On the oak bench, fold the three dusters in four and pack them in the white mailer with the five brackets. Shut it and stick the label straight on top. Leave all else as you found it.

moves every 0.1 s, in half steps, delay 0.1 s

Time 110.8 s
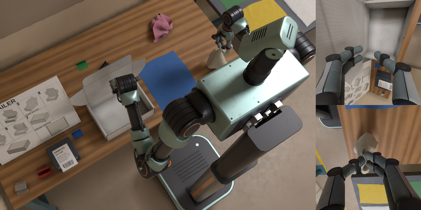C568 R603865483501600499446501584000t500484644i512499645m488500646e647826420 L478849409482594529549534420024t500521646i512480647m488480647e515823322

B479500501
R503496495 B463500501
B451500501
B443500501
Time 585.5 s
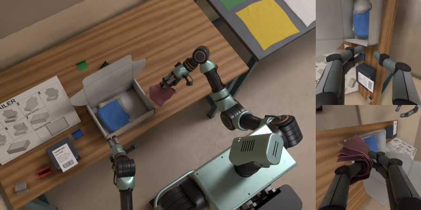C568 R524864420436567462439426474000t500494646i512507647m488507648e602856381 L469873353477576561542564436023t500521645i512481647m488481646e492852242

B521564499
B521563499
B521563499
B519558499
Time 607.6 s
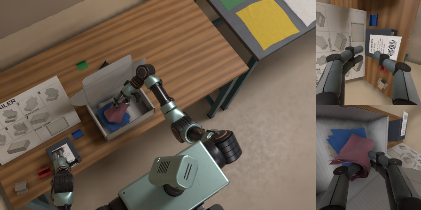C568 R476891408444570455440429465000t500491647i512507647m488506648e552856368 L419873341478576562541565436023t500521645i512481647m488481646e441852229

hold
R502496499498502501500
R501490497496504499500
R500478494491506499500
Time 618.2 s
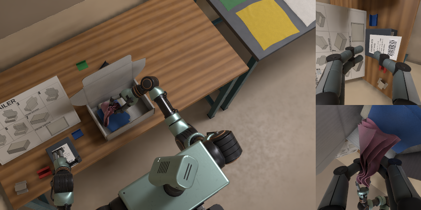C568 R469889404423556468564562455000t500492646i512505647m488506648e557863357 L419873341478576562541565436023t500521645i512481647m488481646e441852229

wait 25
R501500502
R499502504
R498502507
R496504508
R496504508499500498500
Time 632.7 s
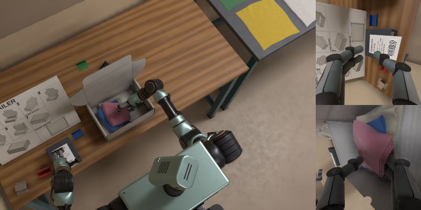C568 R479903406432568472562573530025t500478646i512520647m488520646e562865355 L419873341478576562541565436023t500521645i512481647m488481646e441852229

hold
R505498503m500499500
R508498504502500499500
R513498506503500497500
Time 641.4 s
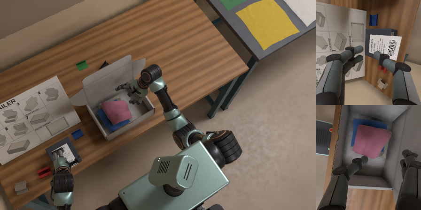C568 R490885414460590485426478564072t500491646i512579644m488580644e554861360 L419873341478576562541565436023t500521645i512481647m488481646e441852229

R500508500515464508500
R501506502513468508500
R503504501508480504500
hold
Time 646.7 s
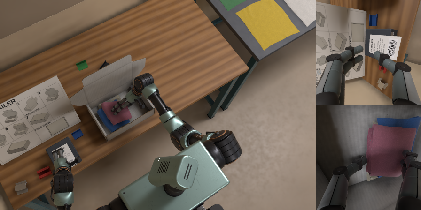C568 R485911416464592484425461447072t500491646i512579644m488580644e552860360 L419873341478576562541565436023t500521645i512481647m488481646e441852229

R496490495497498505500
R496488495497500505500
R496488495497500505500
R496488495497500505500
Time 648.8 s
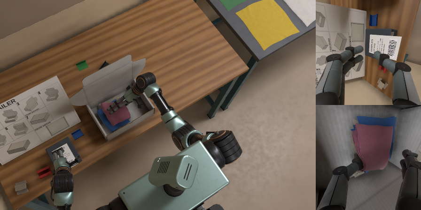C568 R480904413450584479433447448072t500491646i512579644m488580644e553861359 L419873341478576562541565436023t500521645i512481647m488481646e441852229

R493496504502500506500
R494494506502498506500
R496496506502498506500
R494496508
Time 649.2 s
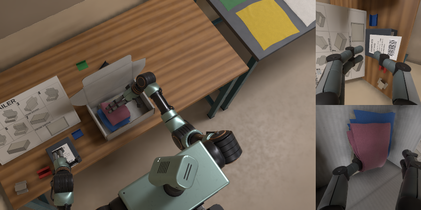C568 R478904415447582480435445447072t500491646i512579644m488580644e553861360 L419873341478576562541565436023t500521645i512481647m488481646e441852229

R494498508503500503500
R494498508506500504500
R496500508506500504500
R496498508506500504500
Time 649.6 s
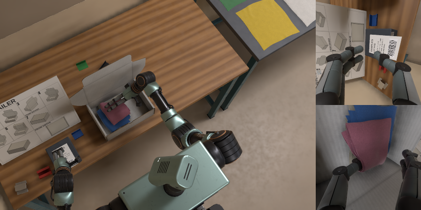C568 R476904417445581482437445445072t500491646i512579644m488580644e553860361 L419873341478576562541565436023t500521645i512481647m488481646e441852229

R496498508506500504500
R494498508506500504500
R496498508505502503500
R497498505
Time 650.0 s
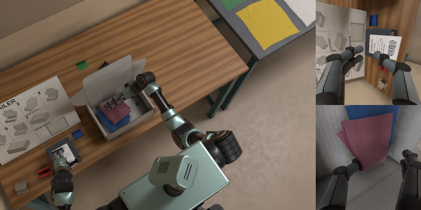C568 R475904418443581485438445443072t500491646i512579644m488580644e553860361 L419873341478576562541565436023t500521645i512481647m488481646e441852229

R499498503503500501500
hold
hold
hold
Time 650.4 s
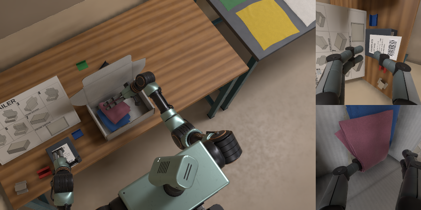C568 R474904419442580486438446443072t500491646i512579644m488580644e553860361 L419873341478576562541565436023t500521645i512481647m488481646e441852229

hold
R502496499501500502500
R502494499501500504500
R500490500502500506500
R499488498502498508500
R499488498503498510500
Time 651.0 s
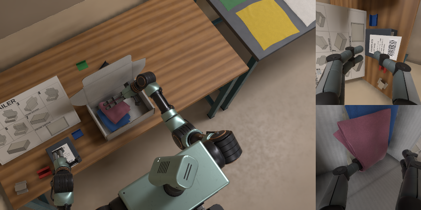C568 R474902419439578487441445442072t500491646i512579644m488580644e554860361 L419873341478576562541565436023t500521645i512481647m488481646e441852229

R501488497503498510500
R501486497504498511500
R501486497506498511500
R501488497506498511500
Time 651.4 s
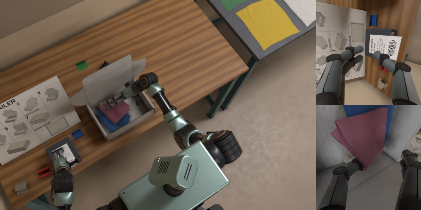C568 R474899419434574488446442439072t500491646i512579644m488580644e556862359 L419873341478576562541565436023t500521645i512481647m488481646e441852229

R501488497506498511500
R502490499505498509500
R504492499504500507500
hold
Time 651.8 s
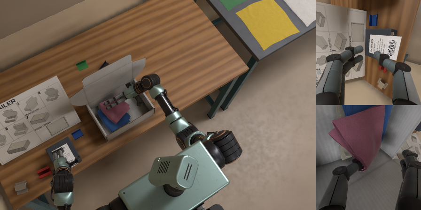C568 R474898419430571490450441436072t500491646i512579644m488580644e558863358 L419873341478576562541565436023t500521645i512481647m488481646e441852229

R501498497501500502500
hold
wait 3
R504498499
R504500499499500498500
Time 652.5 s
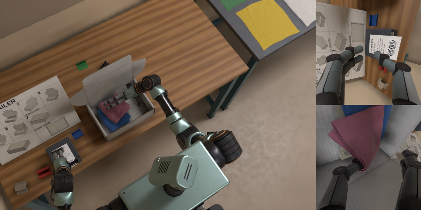C568 R473898419429570491450441436072t500491646i512579644m488580644e558863358 L419873341478576562541565436023t500521645i512481647m488481646e441852229

R505506496501502496500
R503508497500502494500
R504508494498502494500
R505506496498502492500
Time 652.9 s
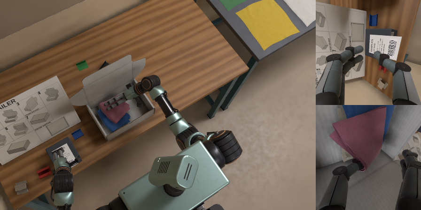C568 R474899418432573491447443437072t500491646i512579644m488580644e558863357 L419873341478576562541565436023t500521645i512481647m488481646e441852229

R506508494498502492500
R505508496499502492500
R504508494499502492500
R504508494497502490500
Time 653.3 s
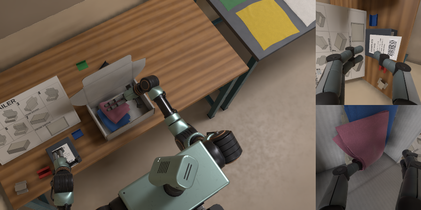C568 R475902417436576491443445439072t500491646i512579644m488580644e556863356 L419873341478576562541565436023t500521645i512481647m488481646e441852229

R506508494496502489500
R507508496496502489500
R507506496496502489500
R507506496496502489500
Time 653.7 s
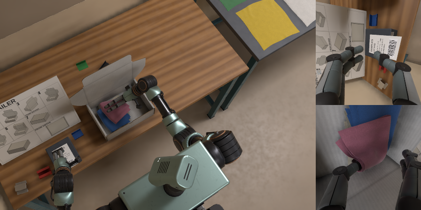C568 R476903417441580490439448441072t500491646i512579644m488580644e555862356 L419873341478576562541565436023t500521645i512481647m488481646e441852229

R508506499496502489500
R509506501497502490500
R511504503499502492500
R511504503499500492500
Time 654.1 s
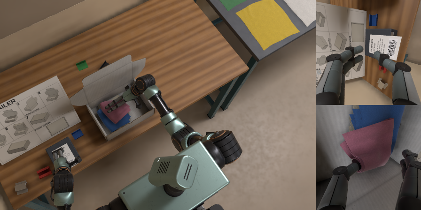C568 R477905417447584489434451443072t500491646i512579644m488580644e553861357 L419873341478576562541565436023t500521645i512481647m488481646e441852229

R512502504498500492500
R512502504498502494500
R512500504498502494500
R512500504498500494500
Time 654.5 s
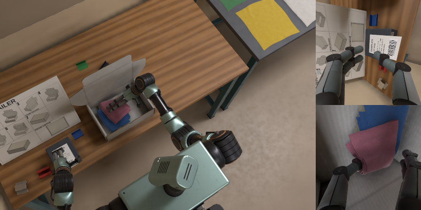C568 R480906418452587488431454444072t500491646i512579644m488580644e553861359 L419873341478576562541565436023t500521645i512481647m488481646e441852229

R510500505
R512502504499500498500
R512500504499500498500
R512498504499500496500
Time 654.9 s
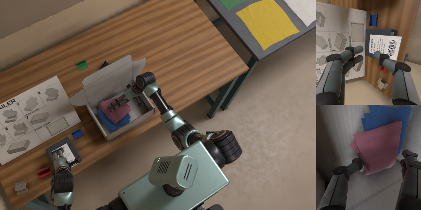C568 R482907419454588487430455444072t500491646i512579644m488580644e553860360 L419873341478576562541565436023t500521645i512481647m488481646e441852229

R512498504
R513500506
R513500506499500498500
R510498505
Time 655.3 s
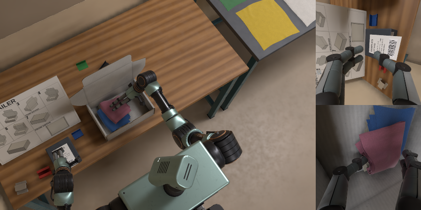C568 R484907420456589487429456445072t500491646i512579644m488580644e554860361 L419873341478576562541565436023t500521645i512481647m488481646e441852229

R509498501
R506498500
R504498501
hold
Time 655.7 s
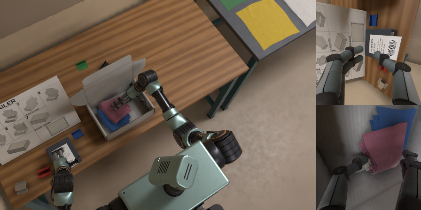C568 R485907421456589487429456445072t500491646i512579644m488580644e555860362 L419873341478576562541565436023t500521645i512481647m488481646e441852229

hold
hold
R501498497499502498500
R503498497
R505498496497500499500
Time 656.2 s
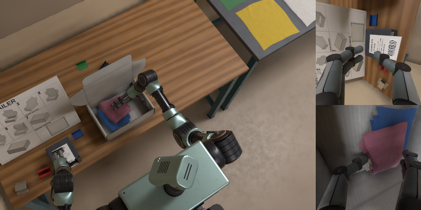C568 R485907421457589487428457445072t500491646i512579644m488580644e554860362 L419873341478576562541565436023t500521645i512481647m488481646e441852229

R508498493497500497500
R508498493496500495500
R508498491494500494500
R506498492494500494500
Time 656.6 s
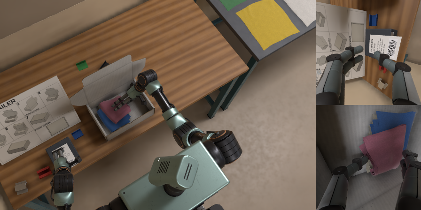C568 R487907419460590484427458447072t500491646i512579644m488580644e554860362 L419873341478576562541565436023t500521645i512481647m488481646e441852229

R506498492494502496500
R505500490494500496500
R503502489494500496500
R499504490
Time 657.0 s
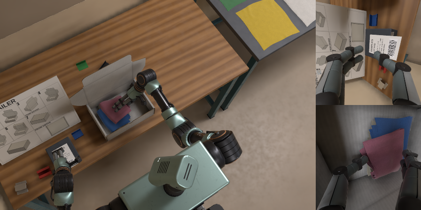C568 R487907417463591480425458449072t500491646i512579644m488580644e553859363 L419873341478576562541565436023t500521645i512481647m488481646e441852229

R499508492497500497500
R500508494497500497500
R501508496497500499500
R501508496
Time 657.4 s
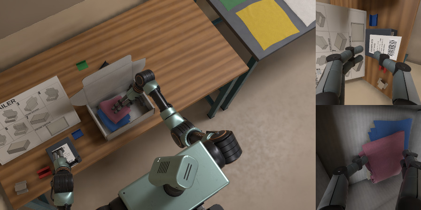C568 R487909416464591478424458450072t500491646i512579644m488580644e552859363 L419873341478576562541565436023t500521645i512481647m488481646e441852229

R501510497
R501510497
R502508499
R502506499
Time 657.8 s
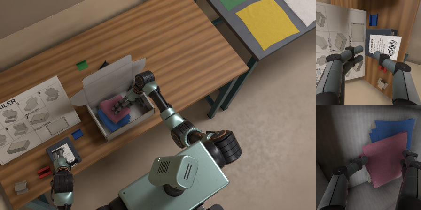C568 R487911416464591478424458450072t500491646i512579644m488580644e552859363 L419873341478576562541565436023t500521645i512481647m488481646e441852229

R502504499
R502498499
hold
hold
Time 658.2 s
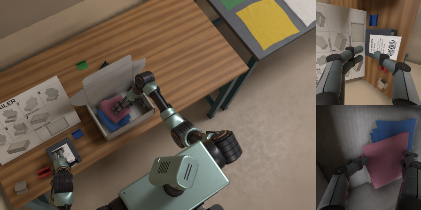C568 R487912416464591478424458450071t500492645i512579644m488580644e552859363 L419873341478576562541565436023t500521645i512481647m488481646e441852229

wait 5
R503500497
R505500496
R506500494
R506502494
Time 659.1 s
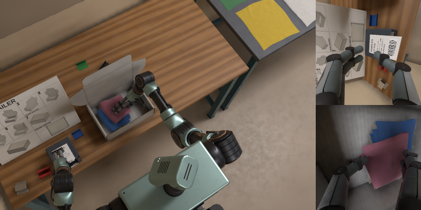C568 R487912415464591478424458450071t500492645i512579644m488580644e552859362 L419873341478576562541565436023t500521645i512481647m488481646e441852229

R508500491
R509500489t500499500
R509500489
R509500489
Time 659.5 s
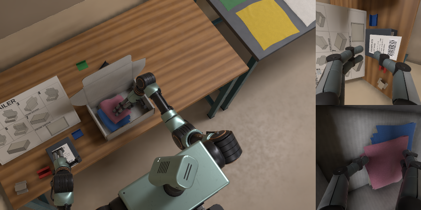C568 R488912414464591478424458450070t500493645i512579644m488580644e553860361 L419873341478576562541565436023t500521645i512481647m488481646e441852229

R510500491
R510500491
R510500491
R509500489
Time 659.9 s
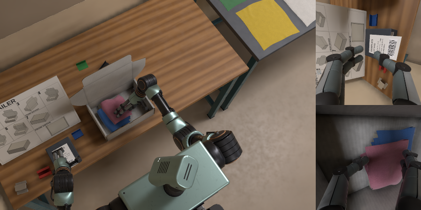C568 R490912412464591478424458450070t500493644i512579644m488580644e555862358 L419873341478576562541565436023t500521645i512481647m488481646e441852229

R510500491
R508500491
R506500494
R504500494
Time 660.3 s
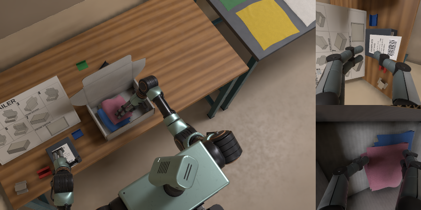C568 R491912410464591478424458450070t500493644i512579644m488580644e556863357 L419873341478576562541565436023t500521645i512481647m488481646e441852229

hold
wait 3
R503500497
R504500494
R506500492
